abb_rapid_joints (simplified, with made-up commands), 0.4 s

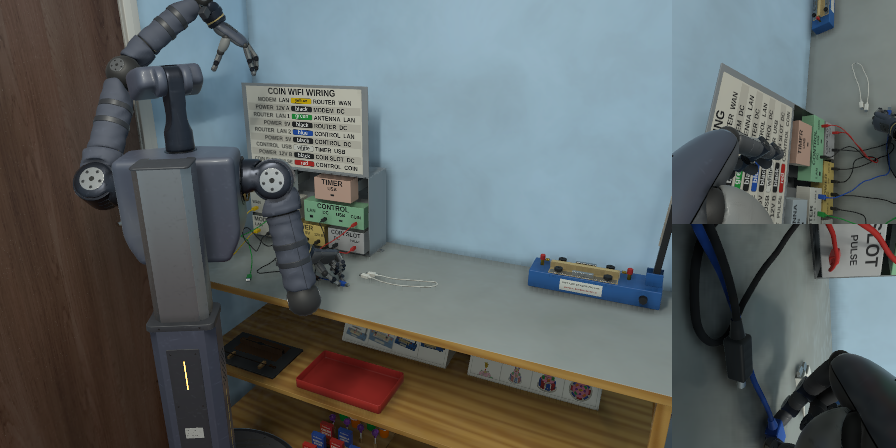R joints -13 11 -8 116 -47 -97 22, 329 -389 775, -41 -57 -71, 81 -58 0, 2, tips 15 35 124, 16 60 125, 6 44 72, -10 40 64, -21 39 58. L joints 143 -3 -85 42 -46 96 156, 423 -93 1450, 15 16 -97, -13 98 15, 96, tips 15 12 123, 21 -106 124, 4 -106 125, -13 -107 122, -28 -104 102. Torso joints 701. Base. Camera -1350 -373 1599, 94 -1 -35, -2 -100 -3
T_ROB_R: MoveAbsJ [-13.1,11.4,-7.8,116.5,-46.7,-97.2,22.1], v10, fine, tool0;
T_ROB_R: g_MoveTo 2.0;
T_ROB_R: Set_thumb [15.1,34.8,123.9];
T_ROB_R: Set_index [15.5,59.9,125.2];
T_ROB_R: Set_middle [6.4,43.7,72.2];
T_ROB_R: Set_ring [-9.8,40.4,64.1];
T_ROB_R: Set_little [-21.1,39.3,58.0];
T_ROB_L: MoveAbsJ [142.8,-3.5,-85.2,42.0,-46.5,96.4,156.1], v10, fine, tool0;
T_ROB_L: g_MoveTo 96.0;
T_ROB_L: Set_thumb [15.1,12.0,123.1];
T_ROB_L: Set_index [21.1,-105.7,124.2];
T_ROB_L: Set_middle [4.0,-106.2,125.3];
T_ROB_L: Set_ring [-12.5,-106.9,121.6];
T_ROB_L: Set_little [-28.1,-104.4,102.2];
Set_torso [700.9];
Set_base [0.0,0.0,0.0];

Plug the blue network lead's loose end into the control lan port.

T_ROB_R: MoveAbsJ [-11.8,14.0,-7.6,124.8,-41.9,-101.1,12.7], v150, fine, tool0;
T_ROB_R: g_MoveTo 0.0;
T_ROB_R: Set_thumb [16.2,45.9,119.8];
T_ROB_R: Set_index [17.2,48.7,121.1];
T_ROB_R: Set_middle [6.4,43.7,67.7];
T_ROB_R: Set_ring [-9.8,40.4,61.1];
T_ROB_R: Set_little [-20.9,39.6,54.5];
T_ROB_L: MoveAbsJ [142.8,-3.4,-85.3,42.1,-46.5,96.3,156.1], v10, fine, tool0;
T_ROB_L: Set_thumb [15.0,12.0,123.1];
T_ROB_L: Set_index [21.1,-105.6,124.2];
Set_base [0.1,0.0,0.0];
